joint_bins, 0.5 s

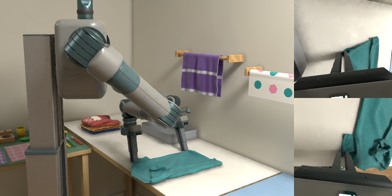R joints 49 -18 -111 94 51 -99 90, 250 179 16, 10 -18 -98, 49 -85 21, 14. L joints 21 54 -46 103 63 -58 63, 522 297 18, 21 -37 -91, 44 -79 42, 12. Torso joints 819. Base. Camera 192 -1340 631, 8 98 -20, 100 -8 1

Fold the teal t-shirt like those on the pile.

128 130 128 129 128 128 128 10 130 126 127 127 128 126 129 4 128 128 128 128
